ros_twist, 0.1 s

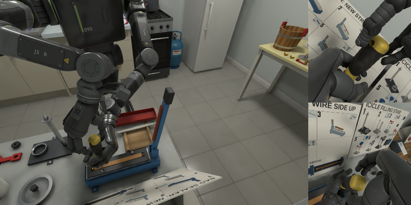R 556 -197 266, -7 7 -99, 42 -90 -9, 50, tips 15 14 124, 24 79 125, 6 79 125, -10 40 66, -22 39 60. L 563 -232 190, 40 -90 -17, -92 -40 0, 8, tips 15 -35 125, 24 -58 125, 7 -58 125, -10 -40 66, -22 -39 60. Base. Camera 877 -176 659, -63 38 -68, 52 85 -1

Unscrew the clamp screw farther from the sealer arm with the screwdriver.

right_twist: {linear: {x: -0.003, y: -0.003, z: -0.031}, angular: {x: 0.00, y: 0.00, z: 0.00}}
right_gripper: {position: 0.042}
right_thumb: {thumb_x: 0.000, thumb_y: 0.013, thumb_z: 0.000}
right_index: {index_x: 0.000, index_y: -0.019, index_z: 0.000}
right_middle: {middle_x: 0.000, middle_y: -0.019, middle_z: 0.000}
right_ring: {ring_x: 0.000, ring_y: 0.000, ring_z: 0.000}
right_little: {little_x: 0.000, little_y: 0.000, little_z: 0.000}
left_twist: {linear: {x: 0.000, y: 0.000, z: 0.000}, angular: {x: 0.00, y: 0.00, z: 0.00}}
left_gripper: {position: 0.008}
left_thumb: {thumb_x: 0.000, thumb_y: 0.000, thumb_z: 0.000}
left_index: {index_x: 0.000, index_y: 0.000, index_z: 0.000}
left_middle: {middle_x: 0.000, middle_y: 0.000, middle_z: 0.000}
left_ring: {ring_x: 0.000, ring_y: 0.000, ring_z: 0.000}
left_little: {little_x: 0.000, little_y: 0.000, little_z: 0.000}
cmd_vel: {linear: {x: 0.000, y: 0.000}, angular: {z: 0.00}}
